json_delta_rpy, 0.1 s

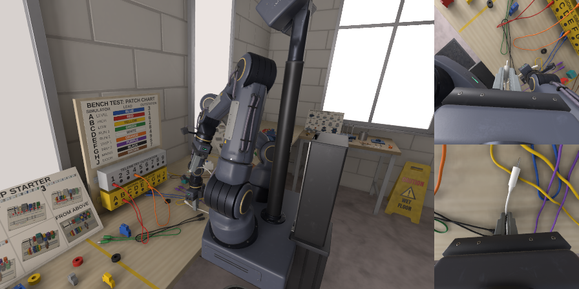R 379 -85 18, -1 0 -100, 0 -100 0, 3. L 317 23 301, 22 23 -95, 73 -68 0, 11. Base. Camera -167 678 679, 47 -82 -32, -86 -51 4

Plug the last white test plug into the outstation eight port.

{"right": {"position": {"x": -0.2, "y": -0.3, "z": -1.0}, "grip": 0.00}, "left": {"grip": 0.00}}
